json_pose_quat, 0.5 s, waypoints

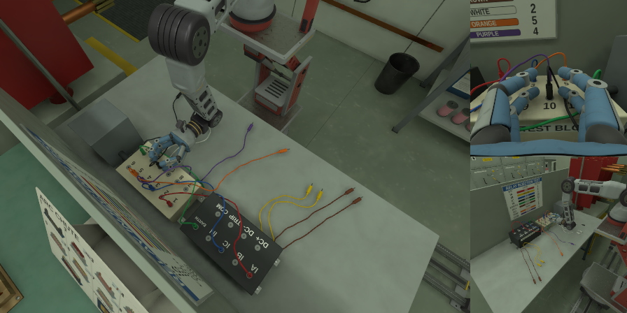R 749 86 106, 100 0 0, 0 -100 -3, 32, tips 18 -25 146, 18 23 146, -18 24 146, -18 -24 146. Base. Camera 862 500 830, -36 -28 -89, -64 77 1
{"arm": {"position": [0.749, 0.086, 0.106], "rotation": [0.011, -0.706, 0.008, -0.708], "gripper": 0.032, "thumb": [0.018, -0.025, 0.146], "index": [0.018, 0.023, 0.146], "middle": [-0.018, 0.024, 0.146], "ring": [-0.018, -0.024, 0.146]}, "base": [0.000, 0.000, 0.000]}

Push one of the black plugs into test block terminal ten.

{"arm": {"position": [0.683, 0.082, 0.123], "rotation": [0.000, -0.745, -0.034, -0.666], "gripper": 0.039, "thumb": [0.018, -0.027, 0.146], "index": [0.018, 0.028, 0.147], "middle": [-0.018, 0.030, 0.147], "ring": [-0.018, -0.028, 0.147]}}
